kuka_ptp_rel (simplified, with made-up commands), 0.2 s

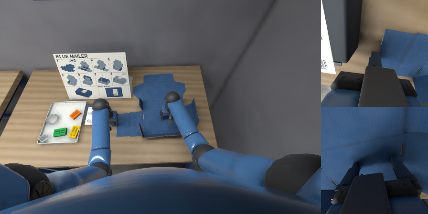R joints -19 14 73 0 -87 16, 491 -75 15, 0 0 -100, 5 -100 0, 93. L joints 9 4 88 0 -92 -6, 455 274 24, 1 0 -100, 6 -100 0, 0. Torso joints 819. Base. Head -2 61. Camera 89 -2 877, 49 -2 -87, -3 -100 0

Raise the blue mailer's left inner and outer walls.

R: PTP_REL {A1 -0.06, A2 -0.07, A3 0.14, A4 -0.03, A5 -0.06, A6 0.06}
R: GRIP(94.0)
L: PTP_REL {A1 -0.40, A2 -0.10, A3 -1.81, A4 0.02, A5 1.94, A6 0.40}
